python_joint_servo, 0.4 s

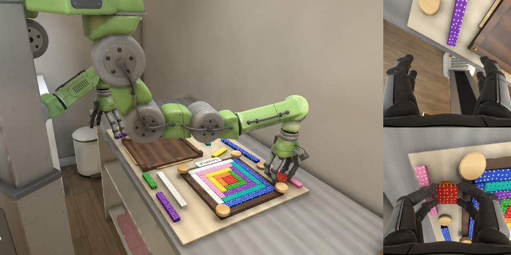R joints 39 19 51 30 137 124 -50, 494 -533 43, 0 0 -100, -85 52 0, 38, tips 18 -27 146, 18 28 146, -18 27 146, -18 -27 146. L joints -5 -54 81 87 117 152 -148, 348 173 73, 0 0 -100, 0 -100 0, 126, tips 18 74 147, 18 -74 147, -18 -74 147, -18 74 147. Torso joints 679. Base. Camera -375 -681 594, 78 47 -42, 53 -84 5
right.servo_j([0.682, 0.326, 0.890, 0.521, 2.394, 2.156, -0.880])
right.gripper.move(0.038)
right.move_thumb(0.018, -0.027, 0.146)
right.move_index(0.018, 0.028, 0.146)
right.move_middle(-0.018, 0.027, 0.146)
right.move_ring(-0.018, -0.027, 0.146)
left.servo_j([-0.089, -0.938, 1.417, 1.514, 2.040, 2.646, -2.583])
left.gripper.move(0.126)
left.move_thumb(0.018, 0.074, 0.147)
left.move_index(0.018, -0.074, 0.147)
left.move_middle(-0.018, -0.074, 0.147)
left.move_ring(-0.018, 0.074, 0.147)
torso.move(0.679)
base.move(0.000, 0.000, 0.000)

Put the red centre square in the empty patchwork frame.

right.servo_j([0.676, 0.301, 0.954, 0.520, 2.358, 2.216, -0.910])
right.gripper.move(0.023)
right.move_thumb(0.018, -0.016, 0.143)
right.move_index(0.018, 0.012, 0.142)
right.move_middle(-0.018, 0.010, 0.140)
right.move_ring(-0.018, -0.011, 0.142)
left.servo_j([-0.089, -0.938, 1.416, 1.515, 2.040, 2.645, -2.583])
